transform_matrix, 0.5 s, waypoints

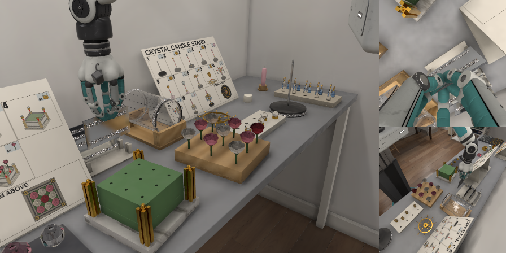R 688 88 166, 1 0 -100, 96 -30 1, 7, tips 0 -7 146, 11 -4 148, 8 12 147, -7 12 147, -11 -3 148. Base. Camera 214 624 431, 38 -83 -41, -91 -40 -3
matrix: 0.296 0.955 0.006 0.688 0.955 -0.296 -0.004 0.088 -0.002 0.007 -1.000 0.166; gripper: 0.007; thumb: 0.000 -0.007 0.146; index: 0.011 -0.004 0.148; middle: 0.008 0.012 0.147; ring: -0.007 0.012 0.147; little: -0.011 -0.003 0.148
base: 0.000 0.000 0.000

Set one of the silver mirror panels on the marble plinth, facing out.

matrix: 0.214 0.977 0.001 0.529 0.977 -0.214 -0.001 0.177 -0.001 0.001 -1.000 0.202; gripper: 0.000; thumb: 0.000 -0.004 0.144; index: 0.006 0.000 0.144; middle: 0.004 0.006 0.144; ring: -0.004 0.006 0.144; little: -0.006 0.001 0.144
